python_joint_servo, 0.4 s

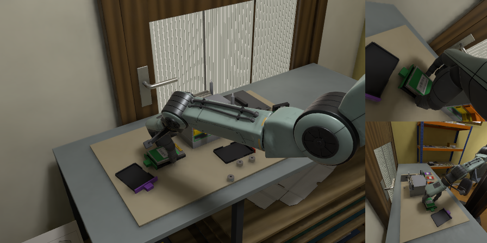R joints -33 31 53 -28 -47 27, 709 329 33, 15 -15 -98, 96 27 10, 39, tips 19 17 148, 19 96 150, 8 54 76, -14 52 68. Torso joints 828. Base. Camera -113 491 654, 82 -22 -53, -29 -95 -6
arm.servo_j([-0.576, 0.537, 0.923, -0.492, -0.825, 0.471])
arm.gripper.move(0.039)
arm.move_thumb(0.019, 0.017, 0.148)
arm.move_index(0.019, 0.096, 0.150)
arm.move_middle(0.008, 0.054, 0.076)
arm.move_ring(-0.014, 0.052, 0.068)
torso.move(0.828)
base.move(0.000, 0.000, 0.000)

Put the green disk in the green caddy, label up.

arm.servo_j([-0.588, 0.541, 0.907, -0.544, -0.833, 0.490])
arm.gripper.move(0.023)
arm.move_thumb(0.020, 0.037, 0.146)
arm.move_index(0.021, 0.076, 0.148)
arm.move_ring(-0.013, 0.052, 0.068)
